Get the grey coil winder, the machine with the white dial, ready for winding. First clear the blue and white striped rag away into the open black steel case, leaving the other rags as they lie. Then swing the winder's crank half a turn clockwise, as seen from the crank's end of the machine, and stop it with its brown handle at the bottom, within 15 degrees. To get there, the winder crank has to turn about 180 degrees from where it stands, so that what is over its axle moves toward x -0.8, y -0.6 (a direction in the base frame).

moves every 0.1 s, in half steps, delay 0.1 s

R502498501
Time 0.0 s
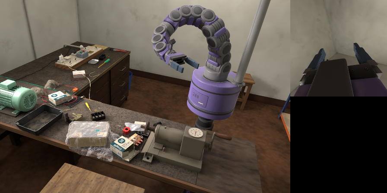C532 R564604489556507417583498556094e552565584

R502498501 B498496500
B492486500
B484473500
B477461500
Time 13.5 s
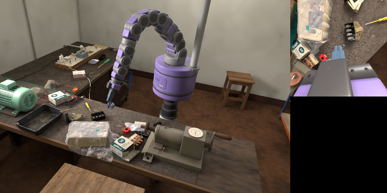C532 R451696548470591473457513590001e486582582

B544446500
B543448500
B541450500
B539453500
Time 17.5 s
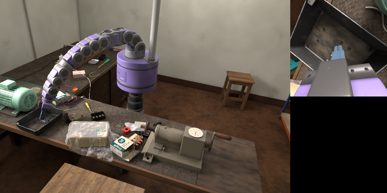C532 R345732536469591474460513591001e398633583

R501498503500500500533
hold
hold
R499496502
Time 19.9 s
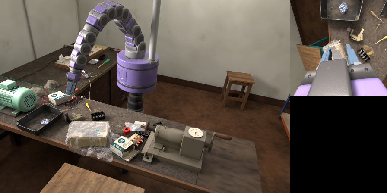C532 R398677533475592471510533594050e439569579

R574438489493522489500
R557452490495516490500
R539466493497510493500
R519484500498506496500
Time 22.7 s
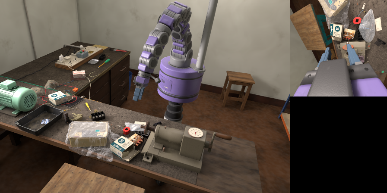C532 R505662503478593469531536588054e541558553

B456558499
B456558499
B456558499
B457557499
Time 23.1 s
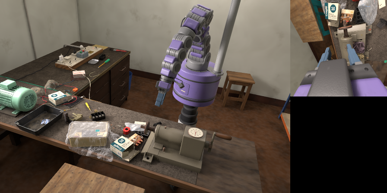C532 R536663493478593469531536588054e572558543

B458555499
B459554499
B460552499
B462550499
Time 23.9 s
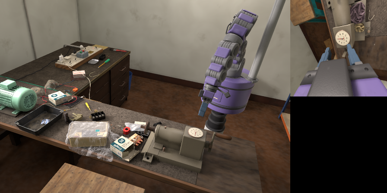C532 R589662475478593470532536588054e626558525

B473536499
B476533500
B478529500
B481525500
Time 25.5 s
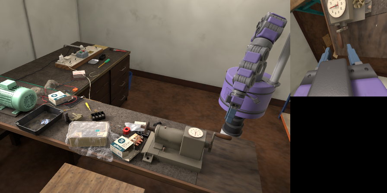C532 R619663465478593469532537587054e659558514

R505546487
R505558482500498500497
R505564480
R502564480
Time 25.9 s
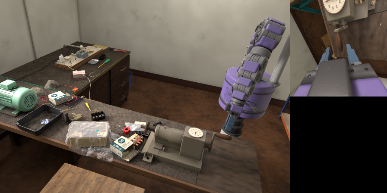C532 R620675462478593470531535588051e657565509

R498552483497498501500
R496542486497498501496
R493532489
R492522493
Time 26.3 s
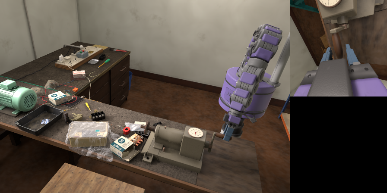C532 R620687458479593470531536588047e654576503

R496510500
R499502502
hold
R500498504500500500476
hold
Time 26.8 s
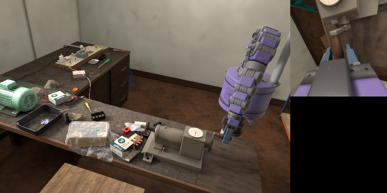C532 R619690456478593469530536588047e653580502

R501496503
hold
hold
hold
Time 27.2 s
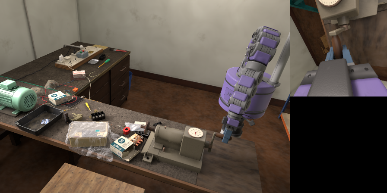C532 R619690457478593469531536588027e653580502

R502496508500500500494
R506496517
R510500531
R515504538500502500500
R517512539500502500497
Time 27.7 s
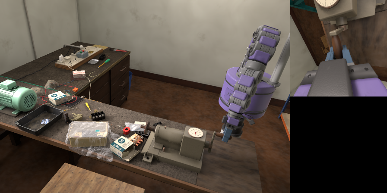C532 R620690460478592469530537588026e652579503

R517520542500500500500
R516526544500500500496
R514534540500500500500
R516544537500500500500
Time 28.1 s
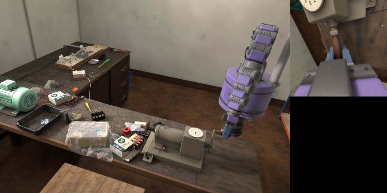C532 R623693468476592468531539587026e650579508

R513550530
R510558522500500500500
R508560514497500501500
R504564505497500501506
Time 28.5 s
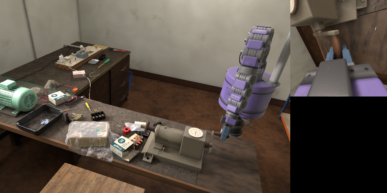C532 R625703475475591467531540586026e645587510

R501562494
R496558484499498502500
R494554474496498502500
R491546467
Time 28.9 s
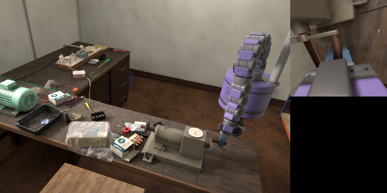C532 R625717475474590465530542586026e640601509

R491538463497500501500
R489530459496500502500
R489522459496500502500
R488516461
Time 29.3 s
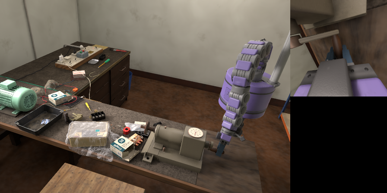C532 R622727467473589463530544584026e640612505

R489508464497500501500
R489506466
R491502472497498501500
R496500484
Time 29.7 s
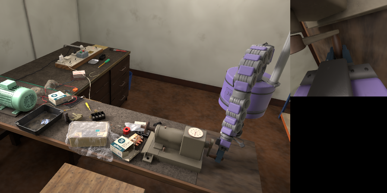C532 R619730459472588461529547583026e642617500

R500498493
hold
R501498498
hold
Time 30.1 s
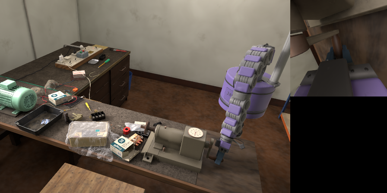C532 R618730457472587460529547583026e643617500

R501496503500500500500
hold
hold
hold
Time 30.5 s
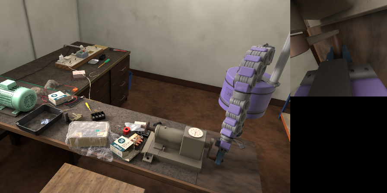C532 R618730457472587460529547583026e643617500

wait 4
R501496503500500500518
hold
hold
hold
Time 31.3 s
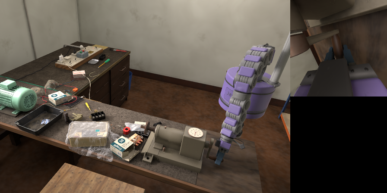C532 R619730457472587460529547583037e643617500

R501494503
R505484507
R511470513500500500504
R516454521
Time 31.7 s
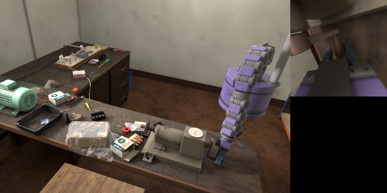C532 R619729457472587460529547583044e642616500

R521442528501500498513
R524430530
R529426533500500500519
R529420533
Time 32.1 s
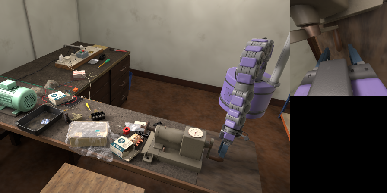C532 R624717462473588460529547583061e643604504

R536422534500500500519
R532426532
R530434529501500498510
R522450522
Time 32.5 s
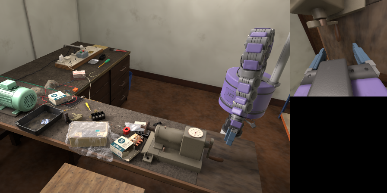C532 R631701469472587460529548583089e648587510

R514466515
R507484508500500500500
hold
hold
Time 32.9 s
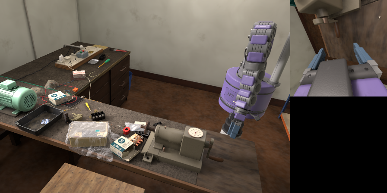C532 R634693472472587460529547583094e652580514

hold
hold
hold
hold
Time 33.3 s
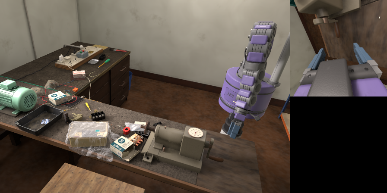C532 R634693472472587460529547583094e652580513

hold
hold
hold
hold
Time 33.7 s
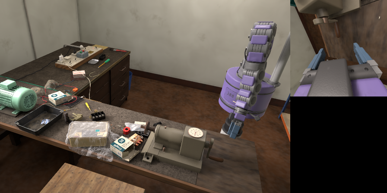C532 R634693472472587460529547583094e652580513

done
